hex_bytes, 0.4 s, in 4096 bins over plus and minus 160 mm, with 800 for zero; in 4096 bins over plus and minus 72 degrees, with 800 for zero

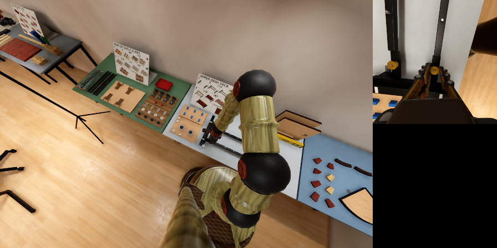R 204 989 285, 1 100 0, -28 0 -96, 24. Base. Camera 1054, 0 92 40, 100 0 0

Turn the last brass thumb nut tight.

8058067FA7F97FFA79FF9800800800
